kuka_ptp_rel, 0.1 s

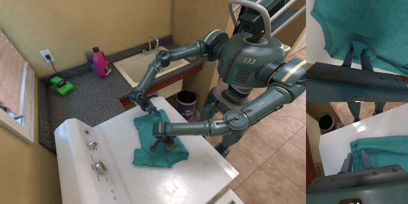R joints 84 20 -105 51 -66 100 -148, 494 -184 982, -53 2 -85, 5 100 0, 27. L joints 76 1 -85 37 -91 97 34, 537 62 959, -32 1 -95, -3 -100 0, 24. Torso joints 503. Base. Camera 761 367 1686, -29 -64 -71, -87 48 -8

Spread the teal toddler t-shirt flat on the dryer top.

R: PTP_REL {A1 1.07, A2 1.01, A3 0.15, A4 2.09, A5 -0.61, A6 -1.02, A7 0.98}
L: PTP_REL {A1 0.29, A2 0.56, A3 -0.26, A4 1.22, A5 -1.09, A6 -1.93, A7 0.59}
